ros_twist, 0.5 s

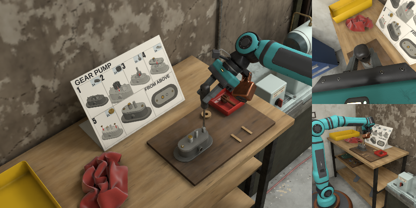R 687 -36 249, 46 61 -64, 80 -59 1, 33. Camera 241 895 1190, 42 -60 -69, -85 -52 -7

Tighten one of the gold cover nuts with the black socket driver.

twist: {linear: {x: 0.001, y: 0.000, z: 0.002}, angular: {x: 0.00, y: 0.00, z: -0.21}}
gripper: {position: 0.023}
